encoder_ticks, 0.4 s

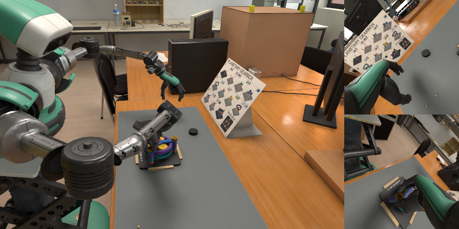R joints 103 45 -96 102 121 -65 -64, 457 -59 828, 0 -1 -100, -37 93 -1, 15, tips 13 33 123, 25 63 125, 5 62 124, -10 40 63, -21 40 57. L joints 115 70 -104 102 81 -50 20, 596 296 861, 0 0 -100, -96 28 0, 67, tips 15 -6 124, 24 -88 125, 6 -87 125, -10 -40 66, -21 -39 60. Torso joints 156. Base. Camera 401 -784 1377, 16 86 -49, 98 -17 2
3225,2556,960,3203,3424,1304,1323,15,13,33,123,25,63,125,5,62,124,-10,40,63,-21,40,57,3351,2845,868,3209,2968,1480,2275,67,15,-6,124,24,-88,125,6,-87,125,-10,-40,66,-21,-39,60,156,0,0,2048

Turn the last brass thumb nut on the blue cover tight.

3322,2667,846,3422,3085,1559,2013,1,19,57,113,22,50,120,5,52,119,-10,40,59,-21,40,53,3351,2846,868,3208,2968,1481,2274,66,15,-6,124,24,-87,125,6,-87,125,-10,-40,66,-21,-39,60,156,0,0,2048
